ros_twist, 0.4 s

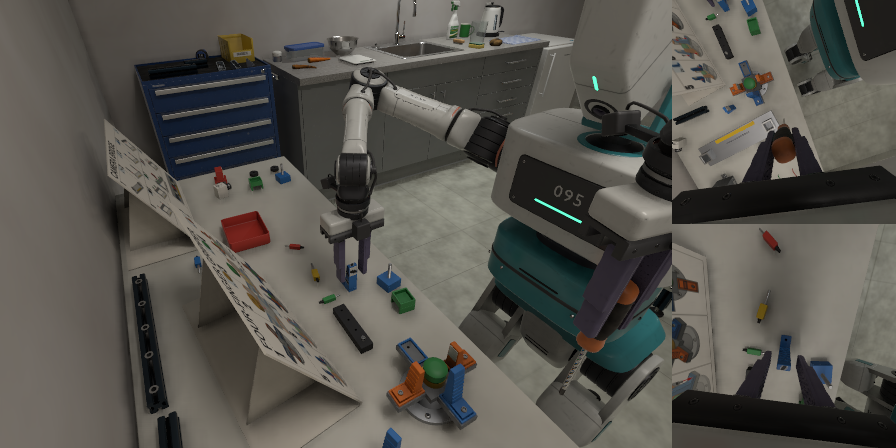R 385 -276 57, 0 -1 -100, -100 3 0, 46. L 333 167 305, 0 0 -100, -97 25 0, 30. Base. Camera 726 263 636, -40 -71 -57, -86 50 -2

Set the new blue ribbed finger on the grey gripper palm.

right_twist: {linear: {x: 0.001, y: 0.001, z: 0.091}, angular: {x: 0.00, y: 0.00, z: 0.00}}
right_gripper: {position: 0.046}
left_twist: {linear: {x: 0.000, y: 0.000, z: 0.000}, angular: {x: 0.00, y: 0.00, z: 0.00}}
left_gripper: {position: 0.000}
cmd_vel: {linear: {x: 0.000, y: 0.000}, angular: {z: 0.000}}
